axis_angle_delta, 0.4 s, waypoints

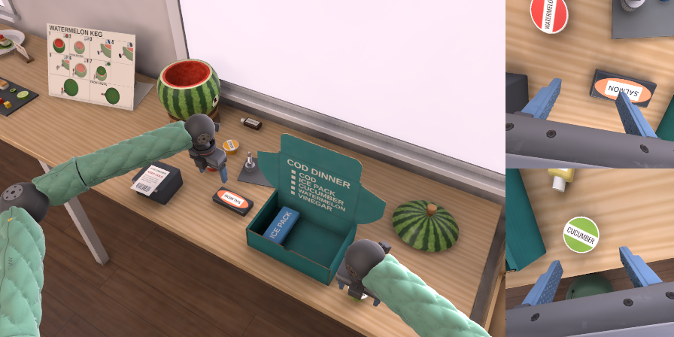R 710 -222 72, 17 -2 -99, -7 -100 0, 82. L 887 322 98, 12 -1 -99, -9 -100 0, 79. Base. Camera 136 -271 1095, 60 35 -72, 47 -88 -5

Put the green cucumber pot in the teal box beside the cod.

right position: 0.0 0.0 -0.1; gripper: 8.2
left position: 7.7 7.7 -2.7; rotation: -0.09 -0.91 0.40 3.1; gripper: 8.2
base: 0.0 0.0 0.0
